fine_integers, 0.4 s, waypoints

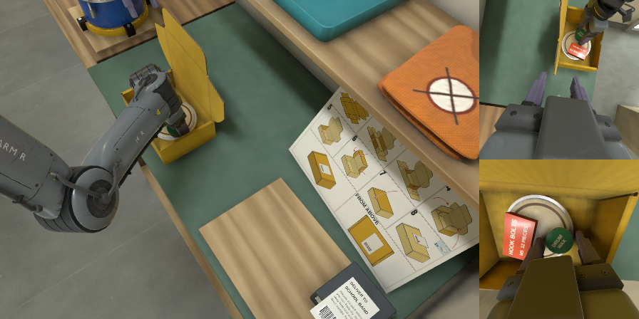R 381 -86 832, 16 4 -99, 24 -97 0, 64. L 455 141 1038, 4 -54 -84, -100 1 -5, 50. Base. Camera 202 -655 1638, 28 41 -87, 82 -57 -1
38095,-8558,83233,-30884,-3828,-2621,6435,45514,14059,103813,18983,-19366,6042,4999,0,0,0

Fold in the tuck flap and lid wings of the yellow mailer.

38158,-8550,89749,-30884,-3831,-2623,6435,45516,14052,103819,18982,-19366,6042,4999,18,-13,-4
